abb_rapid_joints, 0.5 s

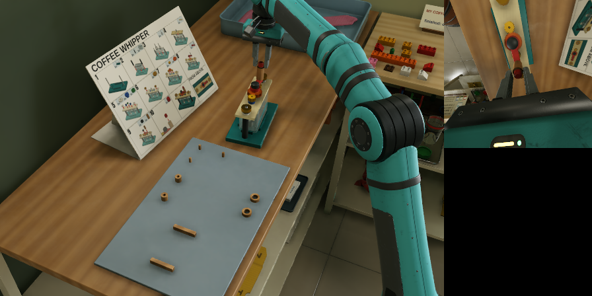R joints 62 26 62 2 94 41, 464 -743 191, 1 5 -100, 97 -22 0, 23. Camera 458 527 980, 7 -74 -67, -100 -10 1
MoveAbsJ [62.0,26.2,61.6,1.9,94.1,41.0], vmax, fine, tool0;
g_MoveTo 22.8;

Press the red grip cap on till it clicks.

MoveAbsJ [62.0,26.6,59.2,1.9,96.1,41.1], vmax, fine, tool0;
